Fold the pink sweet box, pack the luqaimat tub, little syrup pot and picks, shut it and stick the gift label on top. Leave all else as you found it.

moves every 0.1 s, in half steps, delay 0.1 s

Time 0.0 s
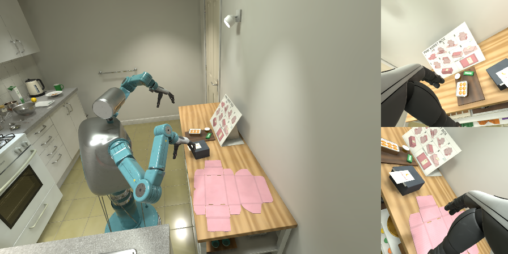C532 R485673459500600500586500551096t515488623i521606624m504606625e449664387 L453637553500600500414500449096t515512623i521394624m504394625e384611591

hold
R500494500 L498494500e506504501
R498482500e497482497 L498482500e514504503
R496468499e493464496 L498468498e516498500
R498454500e488444491 L497454497e515490495
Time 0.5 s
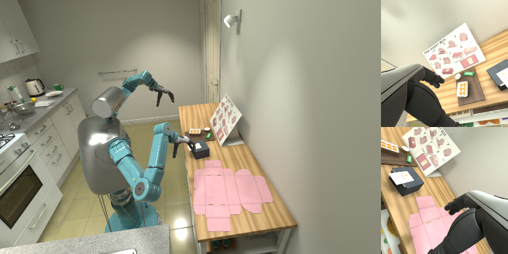C532 R484670459500600500586500551096t515488623i521606624m504606625e449662387 L453634553500600500414500449096t515512623i521394624m504394625e386611591

R498444500500500498500e482422488 L498446500e514484491
R500450500e480424487 L500450500e510478492
R500454500e478424487 L500454500e508476492
R502456500e478422487 L500456500e506476491
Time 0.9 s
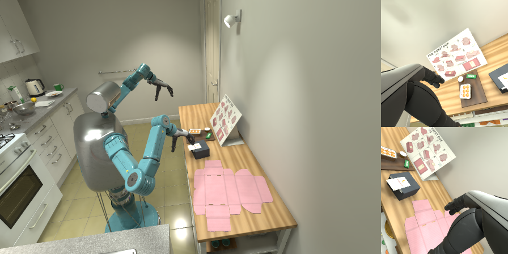C532 R484659459501600500586499551096t515488623i521606624m504606625e445647384 L453623552500600500414500449096t515512623i521394624m504394625e388608590

R502462500e482432490 L502462500e506478493
R502460500e479426491 L502462500e506478493
R502460500e479420491 L502460500e506478493
R500464500e481424494 L502464500e508482494
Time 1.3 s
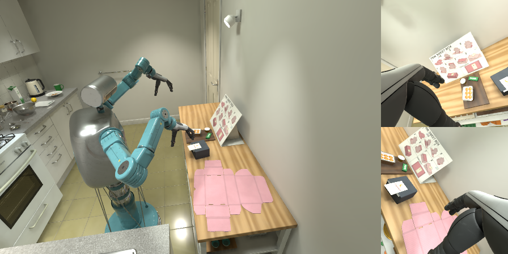C532 R484650459501600500586499551096t515488623i521606624m504606625e441631382 L453614552500600500414500449096t515512623i521394624m504394625e390603588

R502474502500500502500e487442495 L502476502e511490496
R502488502e492464498 L503490503e513506497
Re496488499 Le511512496
hold
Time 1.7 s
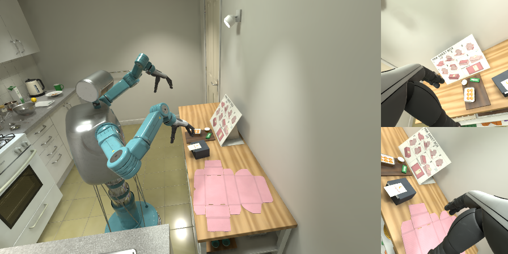C532 R484646459500600499586500551096t515488623i521606624m504606625e437618381 L453610553500600500414500449096t515512623i521394624m504394625e392601587

hold
hold
R500498500
B501495495
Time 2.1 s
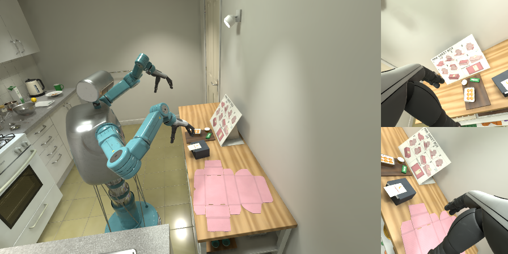C532 R484646459500600500586500551096t515488623i521606624m504606625e437618381 L453610553500600500414500449096t515512623i521394624m504394625e393602586

B503484483
B506471469
R506504491502500500500 B508459457
B509449447
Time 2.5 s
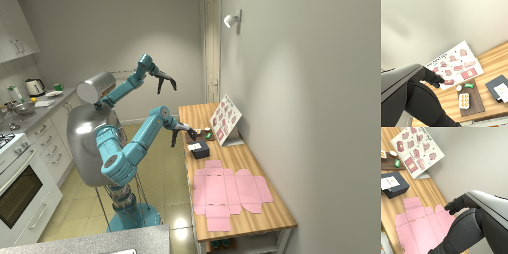C532 R488645444500600499589500545096t515488623i521606624m504606625e436617372 L463610540500600500411500455096t515512623i521394624m504394625e402602580

B509443441
B509440437
B509440437
B509443440
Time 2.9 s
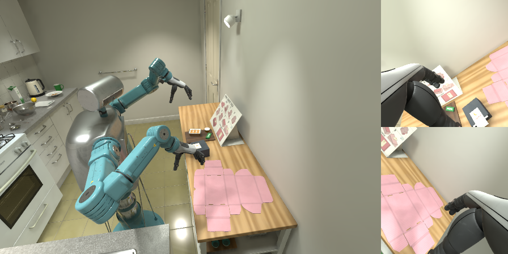C532 R494646400500600500596500528096t515488623i521606624m504606625e430618340 L487610498500600500404500472096t515512623i521394624m504394625e432602551

B508449447
B507458456
B506469467
B504482480
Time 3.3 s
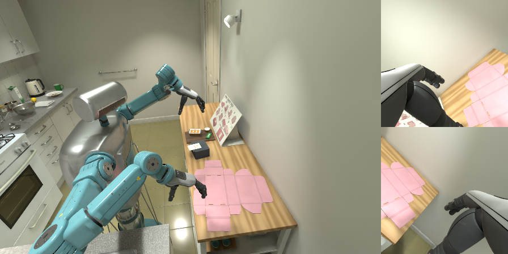C532 R492646362500600501599500513096t515488623i521606624m504606625e419618312 L500610460500600500401500487096t515512623i521394624m504394625e456602519

hold
hold
hold
hold
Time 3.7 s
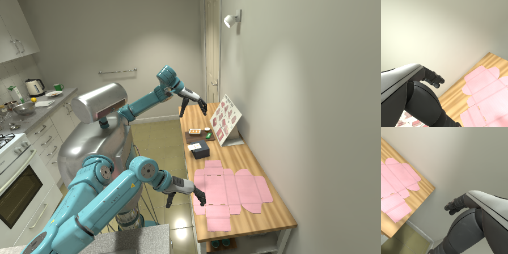C532 R491645358500600500599500511096t515488623i521606624m504606625e416618306 L501610456500600500401500489096t515512623i521394624m504394625e460602512

hold
hold
hold
hold
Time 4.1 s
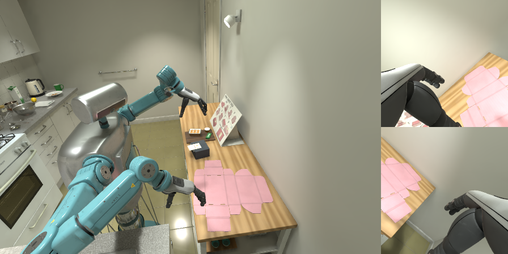C532 R491646358500600500599500511096t515488623i521606624m504606625e416618306 L501610456500600500401500489096t515512623i521394624m504394625e460602512

hold
hold
R502502498
R510504494504504499500
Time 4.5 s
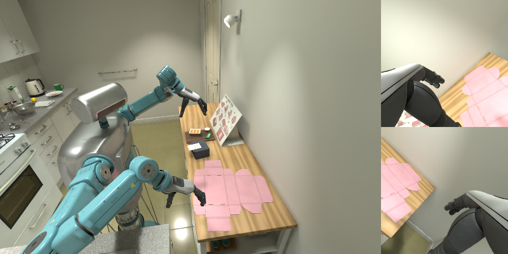C532 R491646357500600500599500511096t515488623i521606624m504606625e416618306 L501610456500600500401500489096t515512623i521394624m504394625e460602512

R520512486510508500500
R533524479514512501500e515542497
R546536476518514500500
R556550478522516503500e529570500
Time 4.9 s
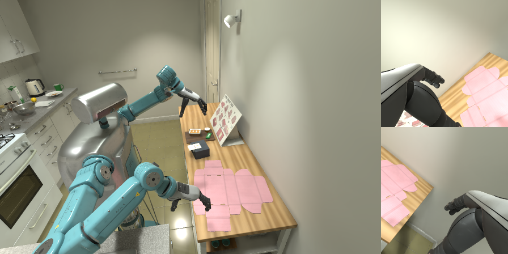C532 R496649354500600508600500504096t515488623i521606624m504606625e418624306 L501610456500600500401500489096t515512623i521394624m504394625e460602512

R565566486523518505500e537576508
R572582500521516507500e553584520
R576598517518514510500e564588533
R579604540514510511500e574582545
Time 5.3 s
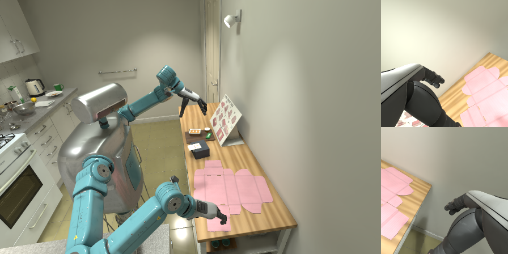C532 R510664353497597525600505493096t515488623i521606624m504606625e426641308 L501610456500600500401500489096t515512623i521394624m504394625e460602512

R576606564510504512500e579572557
R571602586503500513500e584560566
R562590598495496511500e582546574
R553578602490494508500e577534577
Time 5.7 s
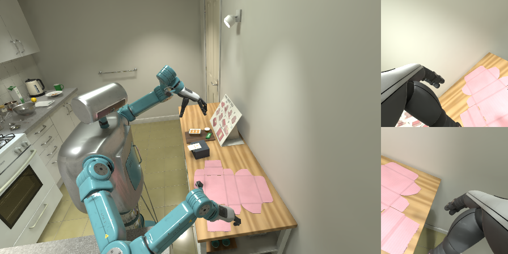C532 R526686368488594530598516491096t515488623i521606624m504606625e443656320 L501610456500600500401500489096t515512623i521394624m504394625e460602512

R545564600487492503500e567522575
R537550592485490501500e558512570
R528534578486490499500e546504560
R519522560488492497500e535500547
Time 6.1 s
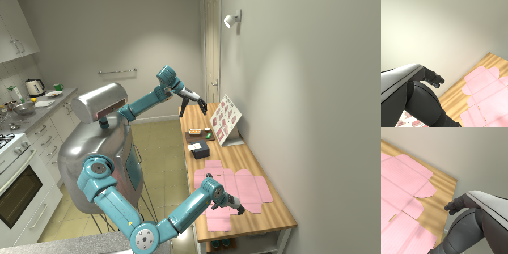C532 R535699388483596520598518496096t515488623i521606624m504606625e459661336 L501610456500600500401500489096t515512623i521394624m504394625e460602512

R512514540492496498500e522500532
R506506520496498499500
hold
R500500500
